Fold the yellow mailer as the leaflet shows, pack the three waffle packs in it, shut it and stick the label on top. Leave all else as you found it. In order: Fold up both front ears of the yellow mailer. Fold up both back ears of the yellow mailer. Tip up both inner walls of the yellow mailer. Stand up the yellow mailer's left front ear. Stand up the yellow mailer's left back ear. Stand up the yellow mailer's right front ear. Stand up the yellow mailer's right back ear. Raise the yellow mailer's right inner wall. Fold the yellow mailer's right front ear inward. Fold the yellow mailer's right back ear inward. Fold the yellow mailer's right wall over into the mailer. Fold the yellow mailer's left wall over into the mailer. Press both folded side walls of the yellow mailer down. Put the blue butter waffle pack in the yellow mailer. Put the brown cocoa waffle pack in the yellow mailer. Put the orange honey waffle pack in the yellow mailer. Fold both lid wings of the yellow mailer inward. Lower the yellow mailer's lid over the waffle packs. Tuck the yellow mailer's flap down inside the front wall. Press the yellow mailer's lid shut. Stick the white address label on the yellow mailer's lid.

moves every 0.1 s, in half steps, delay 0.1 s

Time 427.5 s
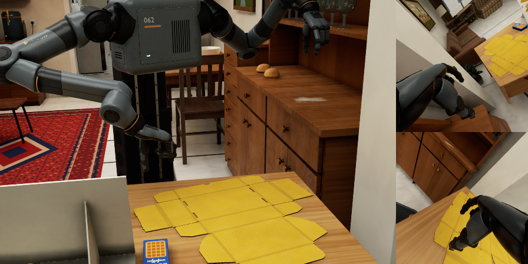C517 R468615548508600503593491537042t517503624i527581614m506544575r487540567e363541558 L595549628499600499479501598043t517497624i527419614m506456575r487460567e548552711

R498502501t500507490i500497494 L455560455498536501500t500493491i500503495
R500502500t500511487i500500499 L455560455498536501500t500489487i500500499
R500504500t500511497i499493497m500500499r500500499 L455560455496536502500t500488496i499507497m500500499r500500499
Rt500497502i500499499m500500501r500500501 L454562458496536502500t500504503i500501499m500501500r500500499
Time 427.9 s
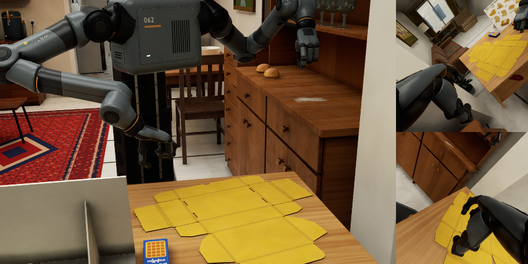C517 R468616548508600503593491537028t517515614i527576609m506544574r487540566e362541558 L584563617498600497509503600028t517484615i527424609m506456574r487460566e547555709

R500502500t500500495m500500501r500500501 L454560458497536499500t500501497r500501500
R500502500t500503497i500497499m500500499r500500499 L453560456497534499500t500498497i500502499r500500499
Rt500512496i499490497m500500497r500500497 L453560456498536501500t501487496i500509497m500500497r500500497
R500502500t500500496i500502500m500500499r500500499 L455560455498536501500t500500495i500498500m500499500r500500501
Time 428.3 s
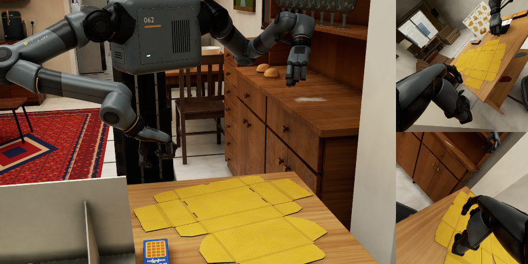C517 R468616548508600503593491537024t517517612i526572608m506544574r487540565e363541558 L575575608497600497532504595025t517483613i526427608m506457574r487460565e549557707

R500502500t500497496m500500501r500500501 L455560455496536502500t500502495
R500502500 L456560457496536502500m500500502r500500502
R500502500 L453560456496536502500
R499502498 L453560456498536501500
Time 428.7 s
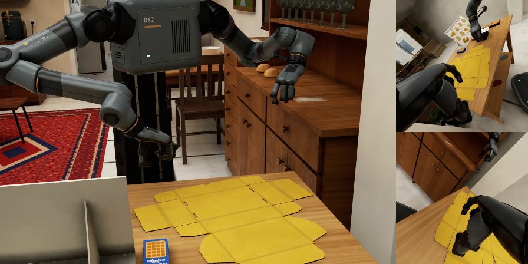C517 R468616548508600503593491537029t517515608i527578609m506544575r487540566e363542558 L565588599495600496557506582029t517485608i527422609m506456575r487460567e554559700

R499502498 L453560456497536499500
R500502500 L455560455497536499500
R500504500 L453560456496534502500
R498504501 L454560458496534502500
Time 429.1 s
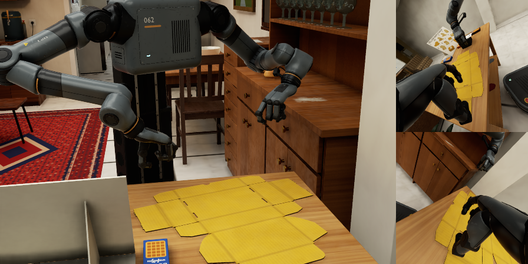C517 R468617547508600503593491537030t517515608i527578609m506544575r487540566e363542558 L554603588493600497579508561030t517485608i527422609m506456575r487460567e560563689

R498506501 L454562458498536501500
R500516500 L456570459497534499500
R502530499 L458580462497530499500
R502554499 L469590472498522501500
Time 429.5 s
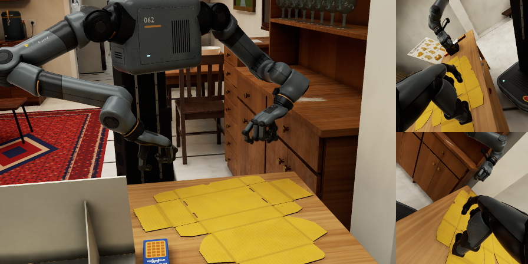C517 R468622547508600503592491537030t517515608i527578609m506544575r487540566e363544559 L545620579492600497591508541030t517485608i527422609m506456575r487460567e561569676

R501574502 L481594482498514501500
R501578502 L490586493
R501568502 L496570500
R501540502500500500500 L499542503499500498500
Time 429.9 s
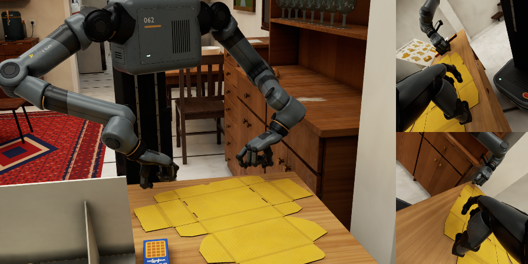C517 R468638548508600503593491537030t517515608i527578609m506544575r487540566e367553561 L543637577492600497593509537030t517485608i527422609m506456575r487460567e558573670

hold
R500500500
hold
R500502500 L500500500
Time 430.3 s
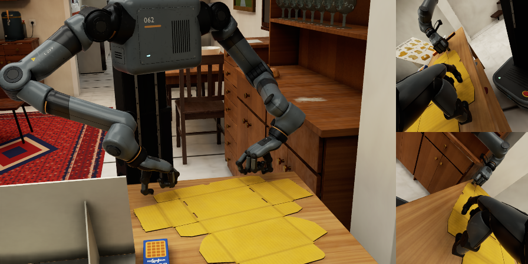C517 R468638548508600503593491537030t517515608i527578609m506544575r487540566e368554561 L543638578492600497593508537030t517485608i527422609m506456575r487460567e557574670

R499510498 L501508497
R500516496 L500518496
R500520496 L500522496
R500522496 L500522496
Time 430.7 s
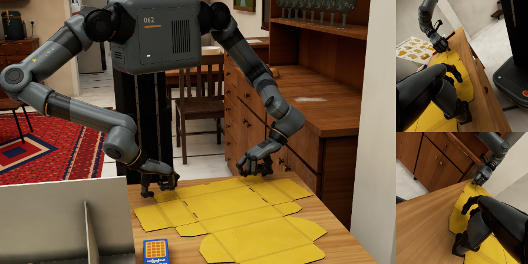C517 R468641547508600504593491537030t517515608i527578609m506544575r487540566e369556561 L543641577492600497593508537030t517485608i527422609m506456575r487460567e557574668

R500522496 L500520496
R501520497 L501520497
R501514497 L499520498t499501500
hold
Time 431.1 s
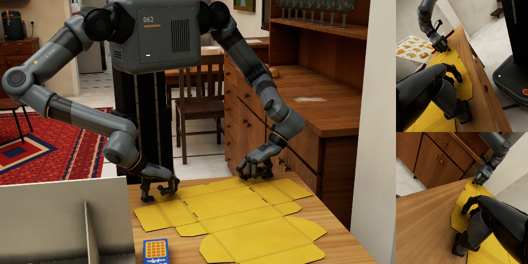C517 R468643546508600503593492537029t518515608i527578609m506544575r487540566e370557561 L544642576494600497593507537029t518485608i527422609m506456575r487460567e557575667

L499520498t498501500
Lt498502501
R500512500502500499500
R502506499 L500512500t497502501i500500501
